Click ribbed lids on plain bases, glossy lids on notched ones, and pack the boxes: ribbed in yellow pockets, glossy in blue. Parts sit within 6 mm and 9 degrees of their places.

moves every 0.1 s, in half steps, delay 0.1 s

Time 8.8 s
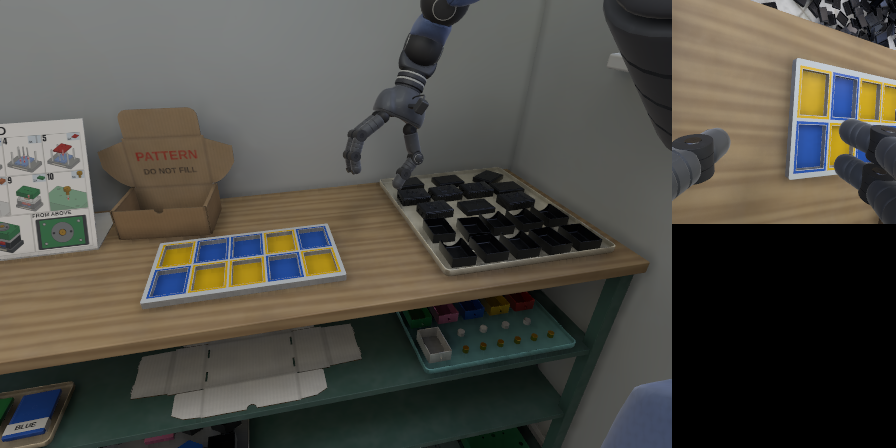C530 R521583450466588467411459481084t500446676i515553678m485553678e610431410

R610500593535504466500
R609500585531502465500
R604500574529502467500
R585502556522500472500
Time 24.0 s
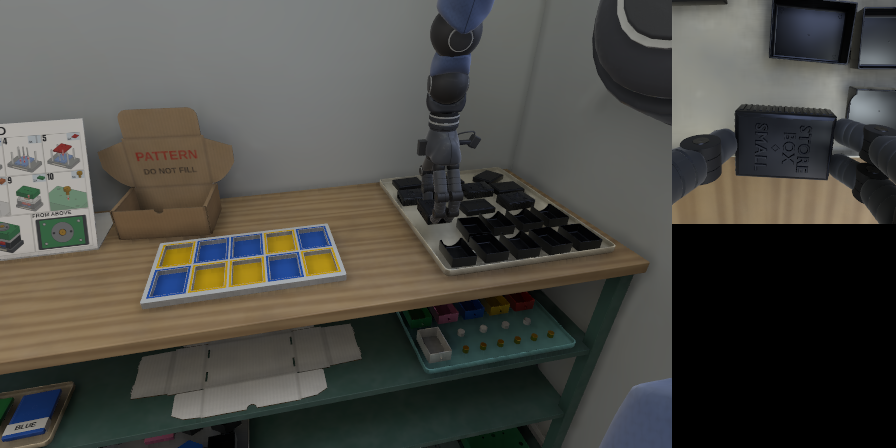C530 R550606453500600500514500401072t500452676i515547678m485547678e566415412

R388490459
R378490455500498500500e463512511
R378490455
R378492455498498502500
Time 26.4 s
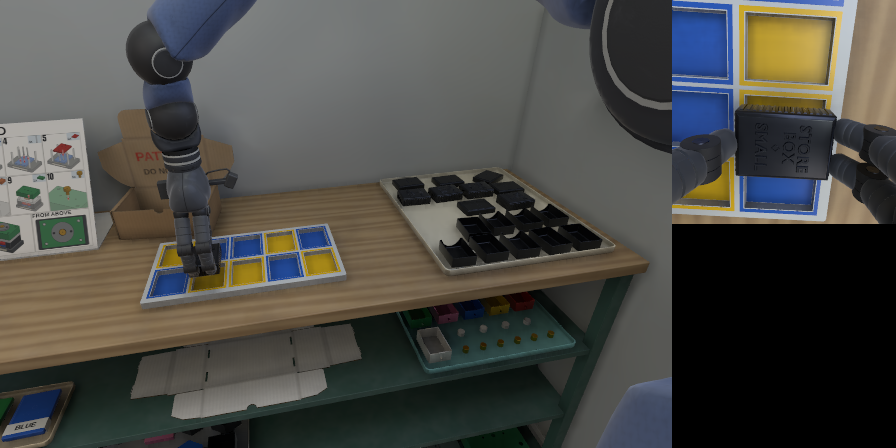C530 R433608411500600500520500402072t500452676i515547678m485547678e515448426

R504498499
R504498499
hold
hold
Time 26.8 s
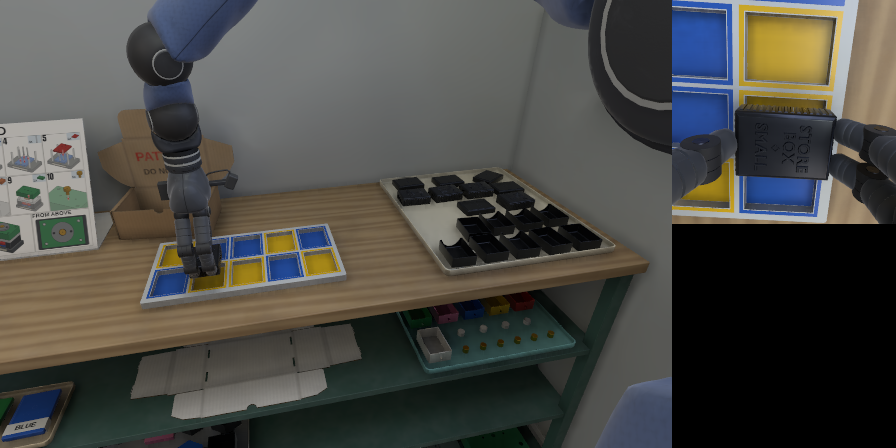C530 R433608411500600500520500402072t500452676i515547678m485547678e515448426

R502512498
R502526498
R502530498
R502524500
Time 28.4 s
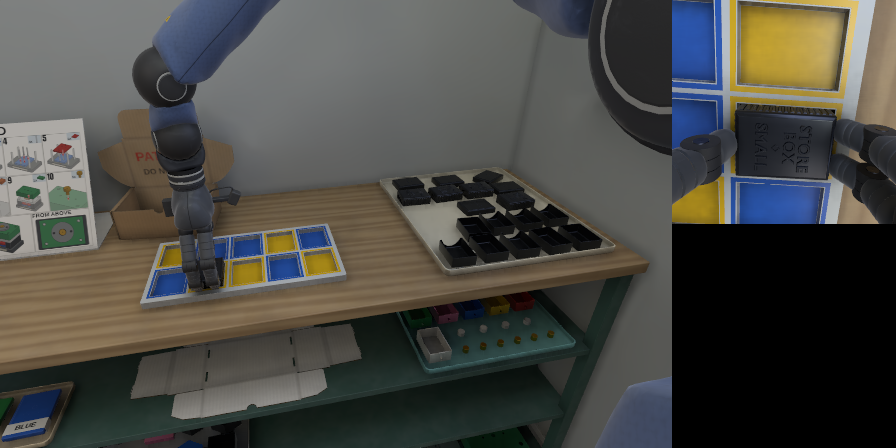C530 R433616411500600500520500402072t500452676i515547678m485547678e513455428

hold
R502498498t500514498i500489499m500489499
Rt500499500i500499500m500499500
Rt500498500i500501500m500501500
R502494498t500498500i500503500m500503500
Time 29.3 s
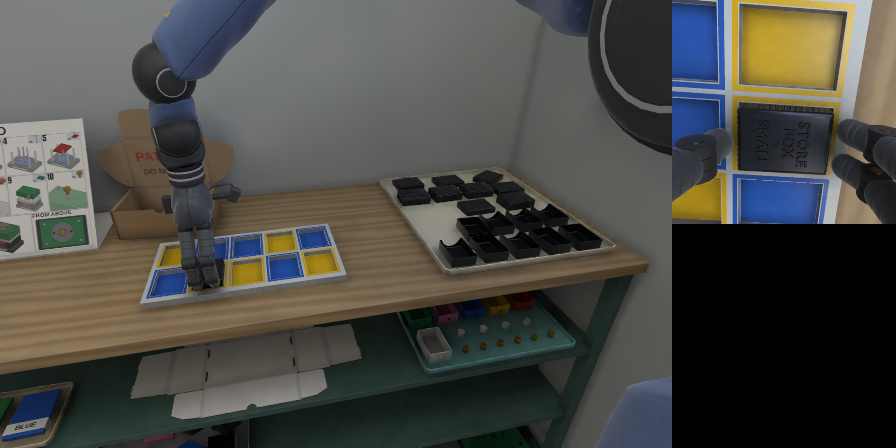C530 R433614411500600500520500402080t500448676i515551678m485551678e513454428

R515452507
R531446520500502500500
R559450540
R584460558e553436482
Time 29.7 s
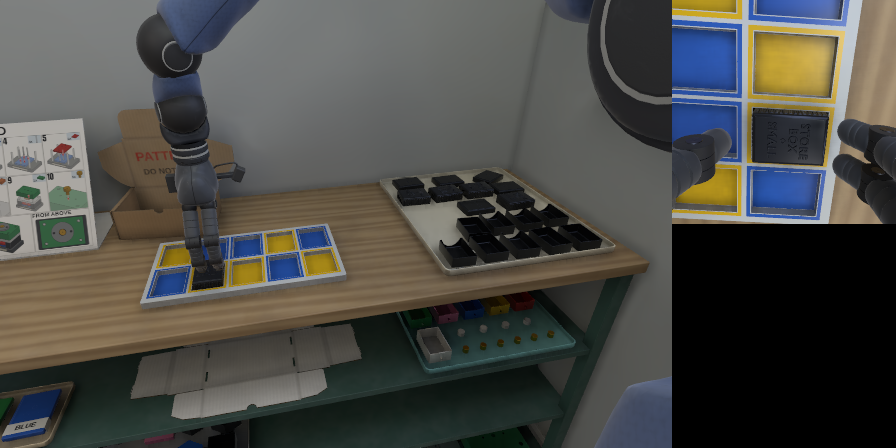C530 R437604415500600500520500402082t500447676i515551678m485551678e518445425

R598472569e555442482
R602482571e554454486
R602488571e551466490
R602492573500502500500e547472491
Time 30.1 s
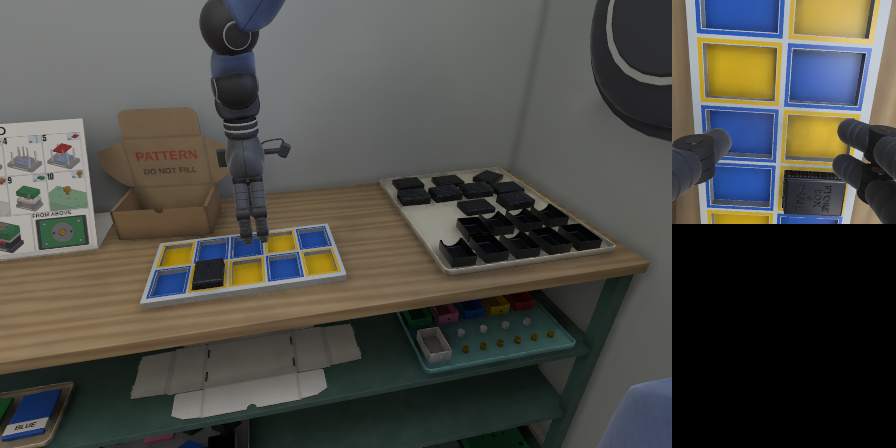C530 R458600429500600500520500402082t500447676i515551678m485551678e531431421

R602494573
R602496571
R602498571
R602500571500502498500
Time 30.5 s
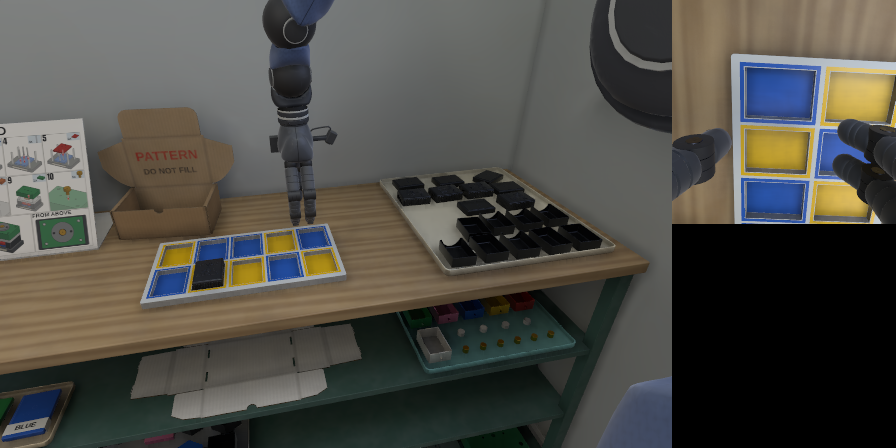C530 R480599446500600499519500402082t500447676i515551678m485551678e542424418

R600500571
R600502571
R600502571502502500500
R602504569
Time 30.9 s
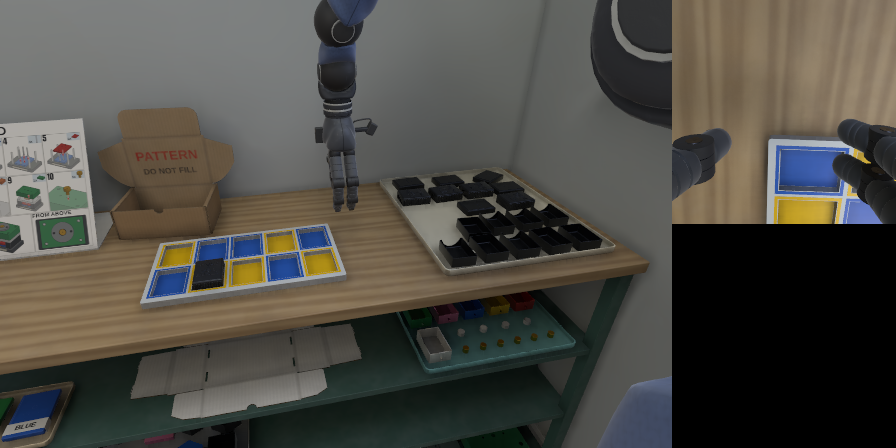C530 R501600462500600499518499402082t500447676i515551678m485551678e550422418

R602504569
R600506571
R600508571
R600508571
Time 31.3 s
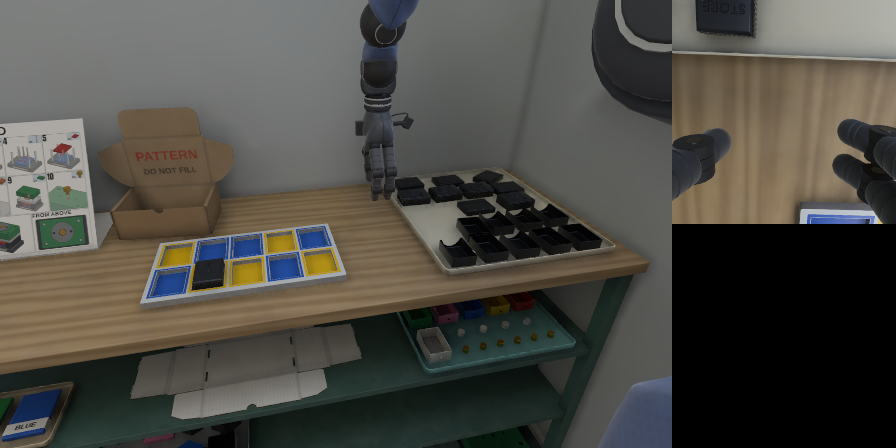C530 R523602477500600499517499402082t500447676i515551678m485551678e556423418

R598506569502502498500
R593506565
R577506554500502500500
R558504538
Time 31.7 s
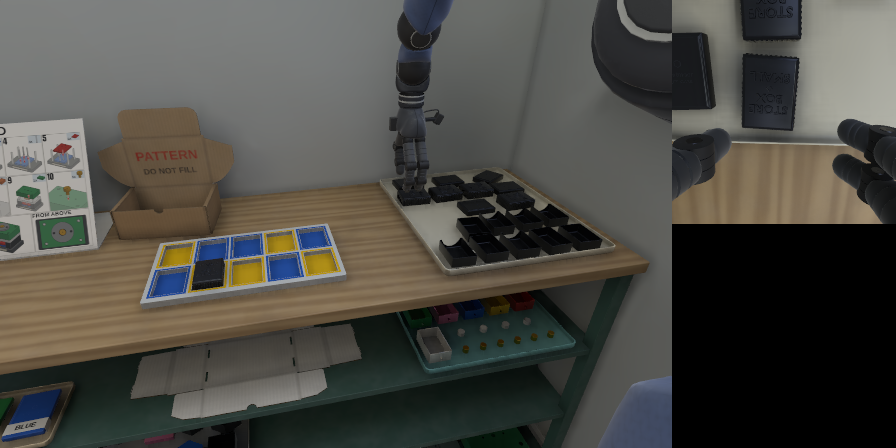C530 R544604493500600499516499401082t500447676i515551678m485551678e561427421

R531500518
hold
R498496498502500498500
hold
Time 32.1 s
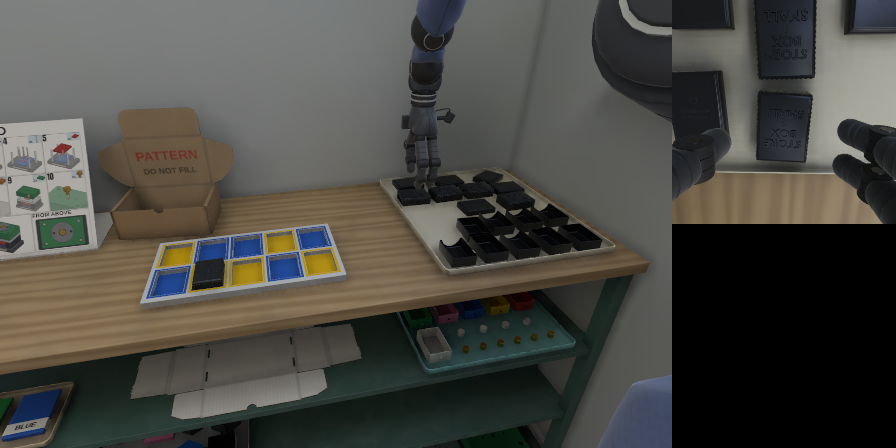C530 R550605497500600499516499401082t500447676i515551678m485551678e563430423

Rt500505500i500496500m500496500
R496506497i500495500m500495500
R495514497502500500500t500505500i500495500m500495500
R495516497t500505500i500495500m500495500
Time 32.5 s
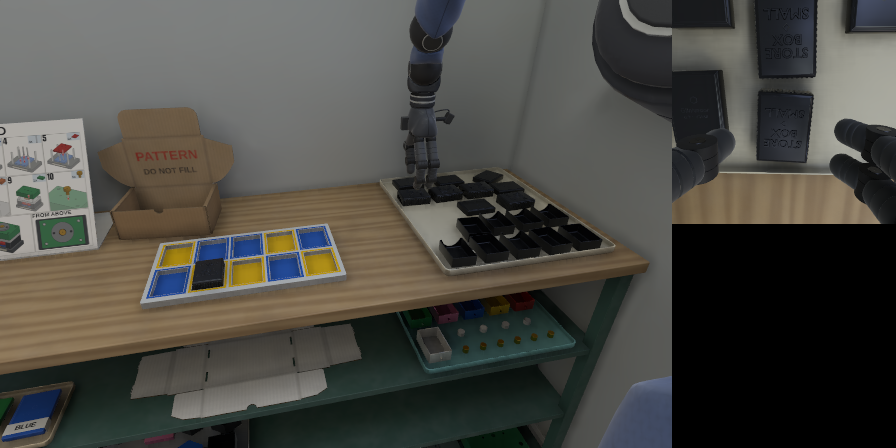C530 R549606497500600500516500401075t500451676i515548678m485548678e563430423

R496514497t500505500i500495500m500495500
R498514498t500503500i500498500m500498500
R498514498t500511499i500491499m500491499
R498514498t500504500i500497500m500497500
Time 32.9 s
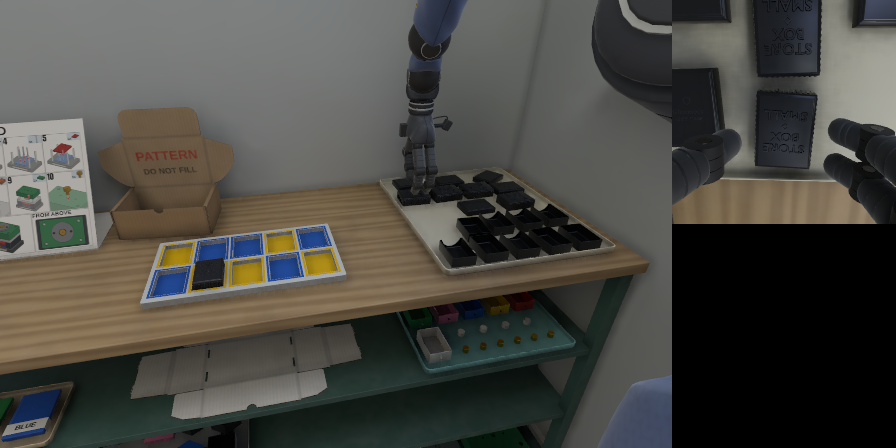C530 R549610497500600500516500401066t500455676i515544678m485544678e562433425

R498514498t500511499i500491499m500491499
R500518498t500496501i500503501m500503501
R500522498m500503500
R500520498
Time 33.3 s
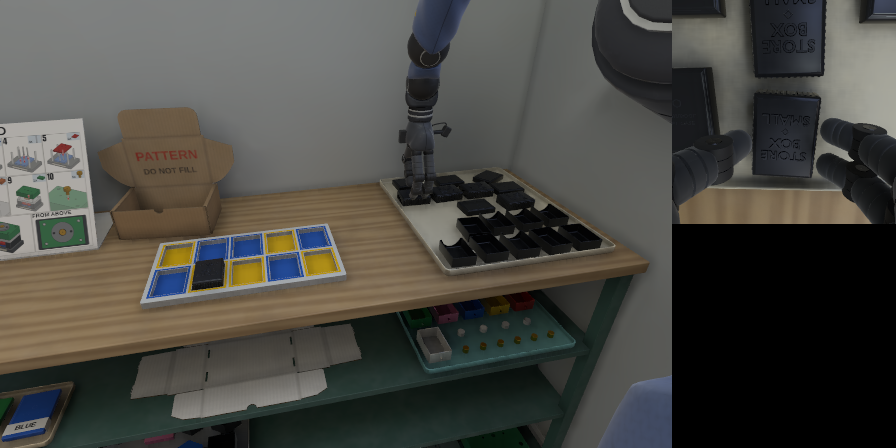C530 R548615496500600500516500401055t500461676i515539678m485539678e562436426

R500514498i500502500m500502500
hold
hold
hold
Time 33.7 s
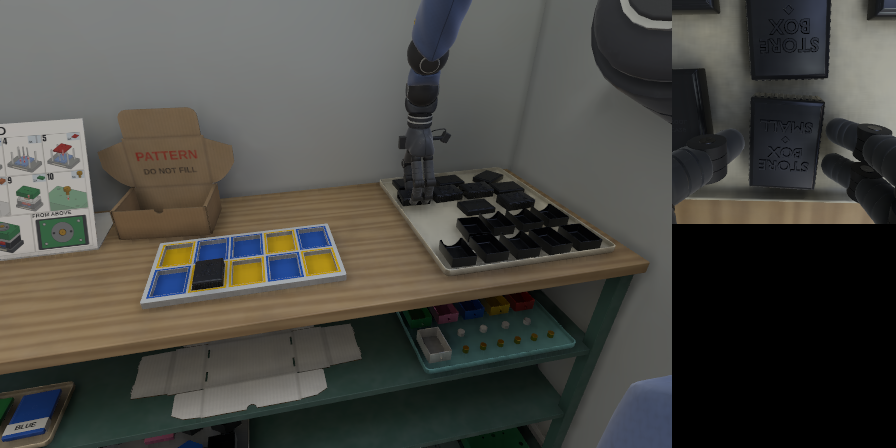C530 R549618497500600500516500401063t500457677i515542678m485542678e561439428

hold
R498498498
R496498499
hold
hold
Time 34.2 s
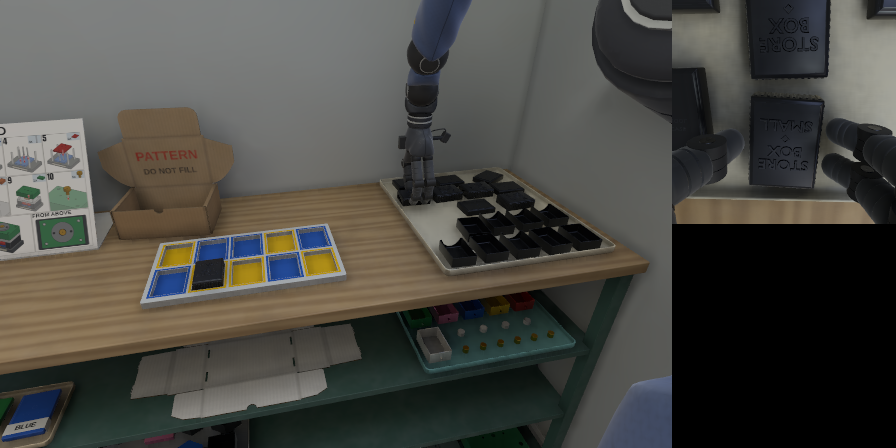C530 R548618497500600500516500401063t500457677i515542678m485542678e561439428

hold
R501498496t500505500i500495500m500495500
hold
R498500498t500505500i500495500m500495500
Rt500506500i500494500m500495500
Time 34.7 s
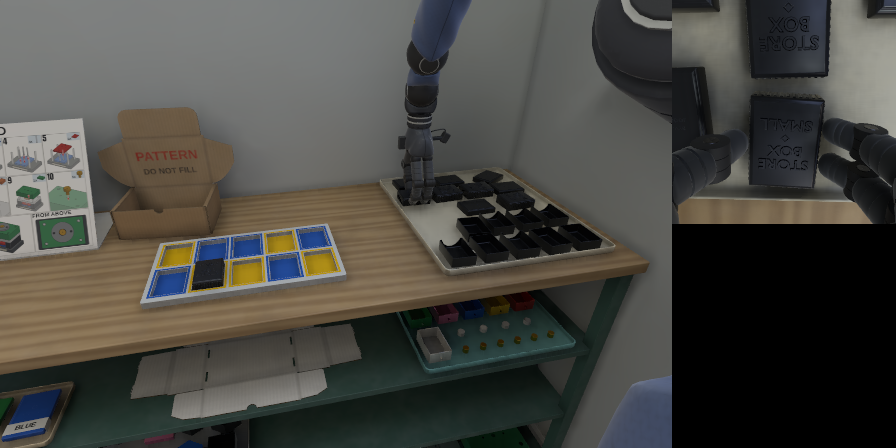C530 R548618496500600500516500401056t500460677i515539678m485539678e561439428

Rt500502500i500499500m500499500
R500494498t500510497i500492498m500493498
R500484498t500520494i500485496m500485496
R500472498t500527491i500479494m500480495
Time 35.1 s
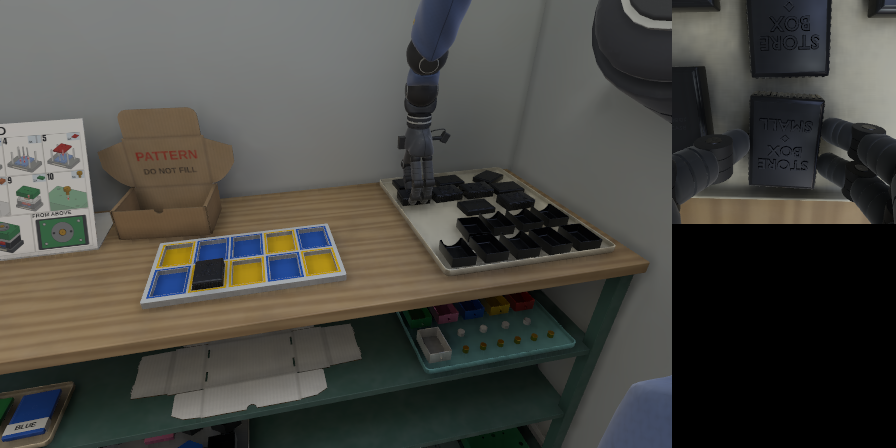C530 R548618497500600500516500401052t500462677i515537678m485537678e561439428

R500462498i500480495
R501458496500504500500i500479495m500479495
R507462487500516500500
R513470478500532500500
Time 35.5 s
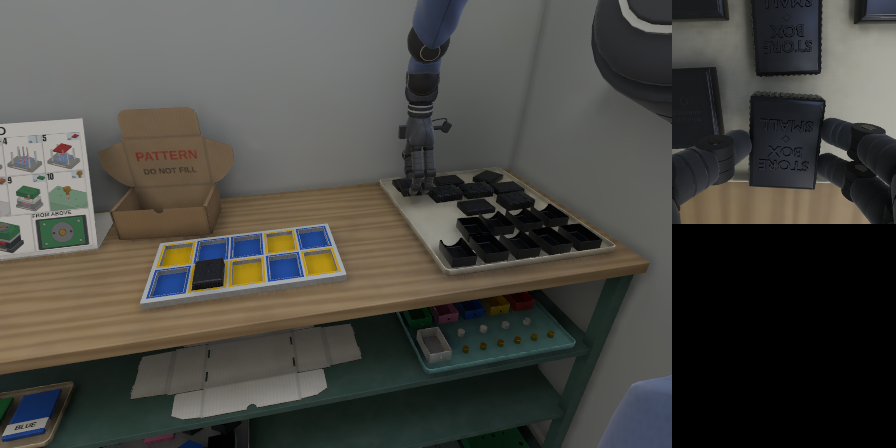C530 R548610496500600501513501401051t500464676i515537678m485537678e562434425

R522480464500546500500
R530486453500554500500
R535492446500558500500
R535496446498560500500
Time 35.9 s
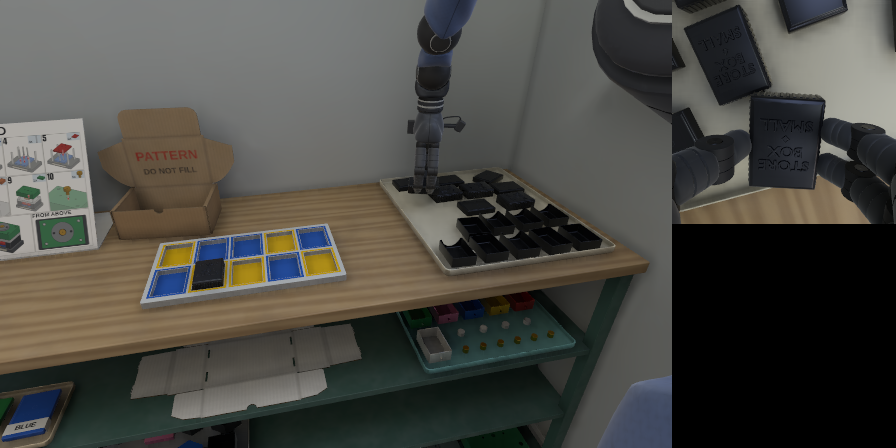C530 R554607488500600501478501402051t500464676i515537678m485537678e571429421

R535500448498560500500
R533502445500560500500
R533500445500562500500
R533498445500560500500
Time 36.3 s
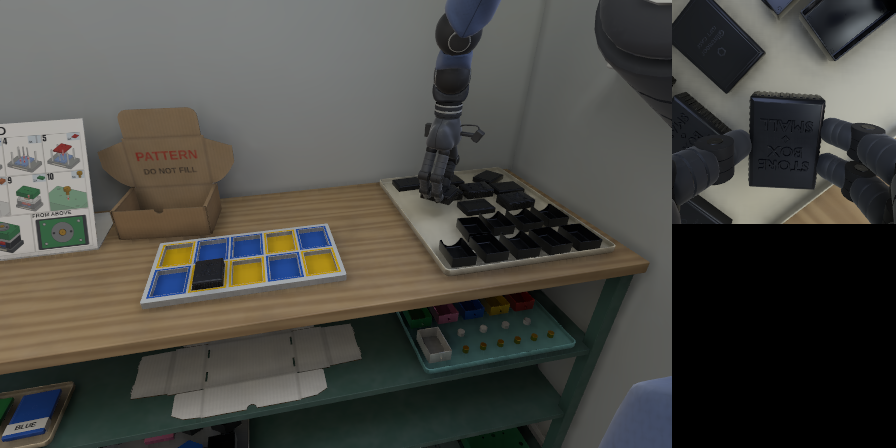C530 R561607477500600501437501422051t500464676i515537678m485537678e584426418

R535500446500560500500e562510486
R535502446500560500500
R533502447498560500500e531502490
R530500451498556500500e480484496
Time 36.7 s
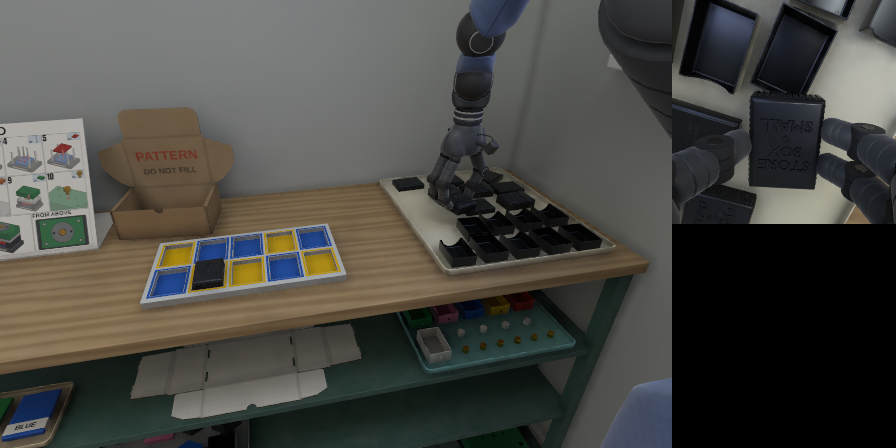C530 R569608466500600501409500458051t500464676i515537678m485537678e598426413

R525500458500546500500e457480502
R515500466500534500500e462486505
R510498482498518500500e478498508
Re490506508
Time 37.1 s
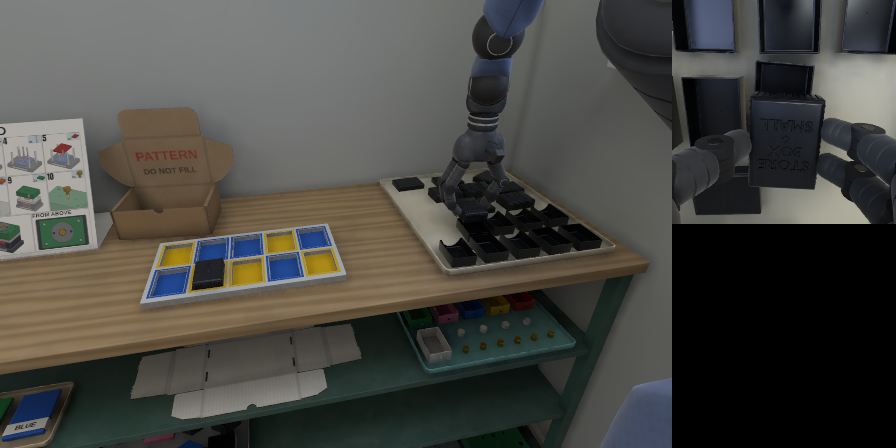C530 R574609458500600500401500488051t500464676i515537678m485537678e594421411

hold
R498498498
hold
hold
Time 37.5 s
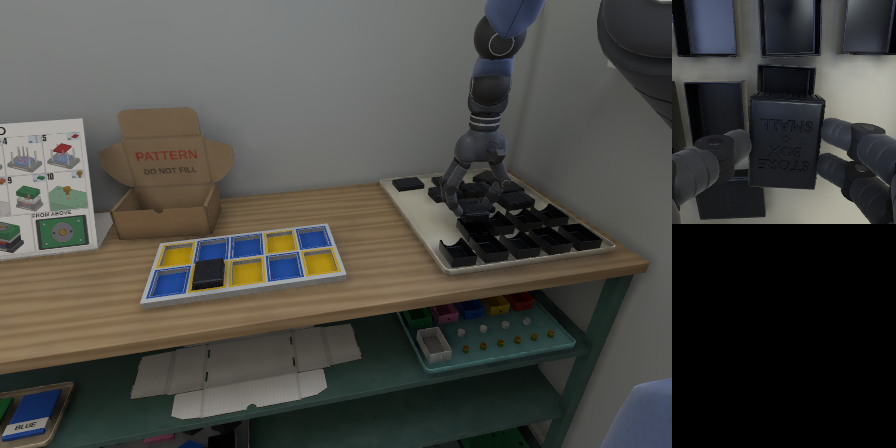C530 R575609458500600500401500489051t500464676i515537678m485537678e593421411

R496496497502500500500
hold
hold
R498498498
